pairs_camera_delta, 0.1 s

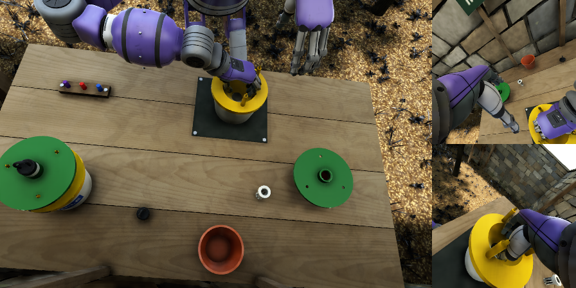R 66 -164 760, 2 38 92, 99 -13 3, 39, tips 14 22 124, 21 77 125, 4 74 125, -12 74 121. L 145 -196 520, -9 36 93, -19 -92 34, 96, tips 15 12 123, 21 -106 124, 4 -106 125, -13 -107 122. Base. Camera 751, 9 -36 -93

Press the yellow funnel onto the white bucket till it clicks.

R: position x=-4 y=+8 z=+18 rotation rx=+1.8 ry=-2.5 rz=+1.0 grip=+37 thumb thumb_x=+4 thumb_y=-28 thumb_z=-2 index index_x=+0 index_y=+3 index_z=+0 middle middle_x=+1 middle_y=+16 middle_z=+1 ring ring_x=-5 ring_y=+17 ring_z=+2 | L: position x=+1 y=+3 z=+0 rotation rx=+0.1 ry=+0.0 rz=+0.0 | base forward=+0 left=+0 turn_left=+0.0
